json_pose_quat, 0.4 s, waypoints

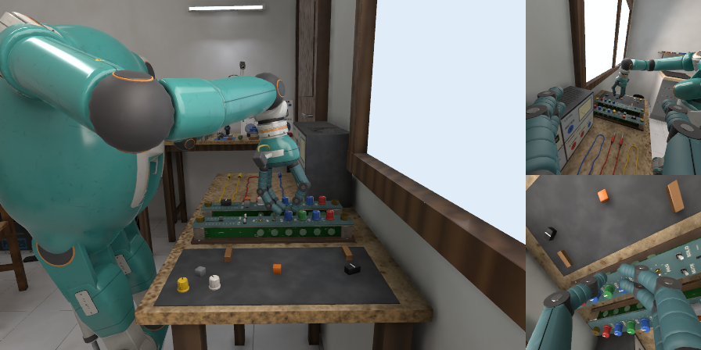R 466 -186 88, 17 -4 -98, -89 42 -18, 16, tips 0 -17 145, 12 16 146, -12 16 147. L 368 293 339, 29 -96 -7, -96 -29 4, 126, tips 0 75 145, 12 -74 147, -12 -74 147. Base. Camera 425 -809 314, -1 97 -25, 100 1 -2
{"right": {"position": [0.466, -0.186, 0.088], "rotation": [0.061, -0.536, 0.839, -0.065], "gripper": 0.016, "thumb": [0.000, -0.017, 0.145], "index": [0.012, 0.016, 0.146], "middle": [-0.012, 0.016, 0.147]}, "left": {"position": [0.368, 0.293, 0.339], "rotation": [0.419, 0.597, -0.424, 0.538], "gripper": 0.126, "thumb": [0.000, 0.075, 0.145], "index": [0.012, -0.074, 0.147], "middle": [-0.012, -0.074, 0.147]}, "base": [0.000, 0.000, 0.000]}

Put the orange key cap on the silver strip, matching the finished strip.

{"right": {"position": [0.458, -0.225, 0.088], "rotation": [0.065, -0.815, 0.550, -0.173], "index": [0.012, 0.017, 0.146], "middle": [-0.012, 0.015, 0.147]}}
